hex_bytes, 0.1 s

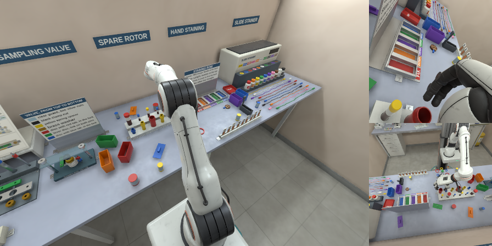R -37 587 764, 0 100 0, 98 0 20, 49, tips 21 31 177, 34 102 178, 9 102 178, -14 57 94, -31 56 85. Base. Head -32 45. Camera 702, 0 71 71, 100 0 0

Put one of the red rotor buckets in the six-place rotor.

801805837800800800A2D800800800800800800800800800800800800800800800800800800800800
